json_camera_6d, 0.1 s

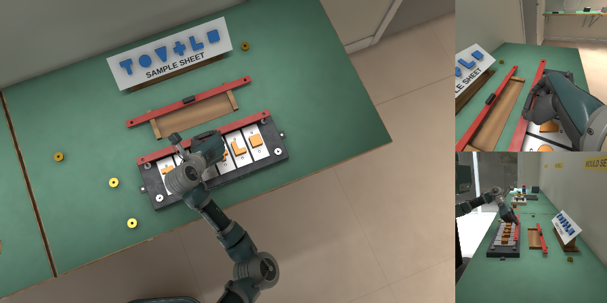R -67 -47 1443, -22 -34 91, 93 -35 10, 22, tips 15 20 124, 15 69 125, 7 44 64, -10 41 57, -22 41 52. Base. Camera 1485, 0 -27 -96
{"arm": {"position": [-0.067, -0.047, 1.443], "rotation": [-0.290, -0.870, -0.399, 0.930, -0.354, 0.096], "gripper": 0.022, "thumb": [0.015, 0.020, 0.124], "index": [0.015, 0.069, 0.125], "middle": [0.007, 0.044, 0.064], "ring": [-0.010, 0.041, 0.057], "little": [-0.022, 0.041, 0.052]}, "base": [0.000, 0.000, 0.000]}

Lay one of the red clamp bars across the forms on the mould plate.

{"arm": {"position": [-0.063, -0.035, 1.456], "rotation": [-0.290, -0.871, -0.396, 0.930, -0.354, 0.097], "gripper": 0.007, "thumb": [0.016, 0.039, 0.121], "index": [0.017, 0.052, 0.120], "middle": [0.007, 0.045, 0.062], "ring": [-0.011, 0.042, 0.057], "little": [-0.021, 0.041, 0.052]}, "base": [0.000, 0.000, 0.000]}
